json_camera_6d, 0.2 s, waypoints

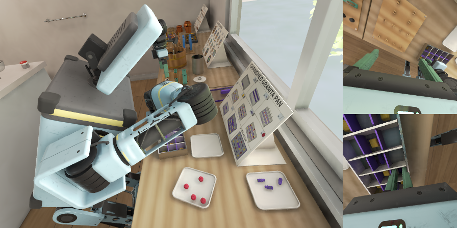R -48 88 924, 12 79 60, -99 16 -1, 14. L -38 -230 974, 14 78 61, 24 57 -79, 110. Base. Camera 659, -13 -79 -60
{"right": {"position": [-0.048, 0.088, 0.924], "rotation": [0.107, 0.594, -0.797, -0.987, 0.160, -0.013], "gripper": 0.014}, "left": {"position": [-0.038, -0.230, 0.974], "rotation": [0.960, -0.255, 0.115, 0.245, 0.567, -0.787], "gripper": 0.110}, "base": [0.000, 0.000, 0.000]}

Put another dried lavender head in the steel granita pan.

{"right": {"position": [-0.041, 0.068, 0.885], "rotation": [0.105, 0.595, -0.796, -0.986, 0.165, -0.006], "gripper": 0.014}, "left": {"position": [-0.037, -0.230, 0.973], "rotation": [0.961, -0.249, 0.120, 0.245, 0.565, -0.788], "gripper": 0.110}, "base": [0.000, 0.000, 0.000]}
